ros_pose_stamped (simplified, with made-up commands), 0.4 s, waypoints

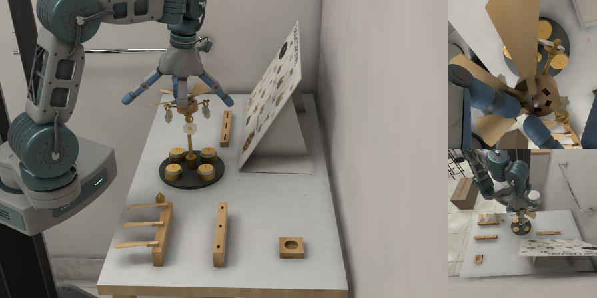R 297 274 189, -11 -9 -99, 66 -75 0, 12, tips 0 -16 127, 126 0 136, 0 15 126, -123 0 139. Base. Camera 1058 -693 803, -47 72 -52, 85 53 -3
pose: {position: {x: 0.2969, y: 0.2743, z: 0.1886}, orientation: {x: 0.934, y: 0.350, z: -0.067, w: 0.024}}
gripper: {position: 0.0118}
thumb: {thumb_x: 0.0000, thumb_y: -0.0159, thumb_z: 0.1267}
index: {index_x: 0.1258, index_y: 0.0000, index_z: 0.1360}
middle: {middle_x: 0.0000, middle_y: 0.0149, middle_z: 0.1264}
ring: {ring_x: -0.1232, ring_y: 0.0000, ring_z: 0.1389}
base: {forward: 0.0000, left: 0.0000, turn_left: 0.000}

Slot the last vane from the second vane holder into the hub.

pose: {position: {x: 0.2976, y: 0.2742, z: 0.2013}, orientation: {x: 0.936, y: 0.350, z: -0.038, w: 0.013}}
gripper: {position: 0.0169}
thumb: {thumb_x: 0.0000, thumb_y: -0.0181, thumb_z: 0.1276}
index: {index_x: 0.1239, index_y: 0.0000, index_z: 0.1378}
middle: {middle_x: 0.0000, middle_y: 0.0172, middle_z: 0.1272}
ring: {ring_x: -0.1240, ring_y: 0.0000, ring_z: 0.1381}
base: {forward: 0.0001, left: 0.0000, turn_left: 0.000}
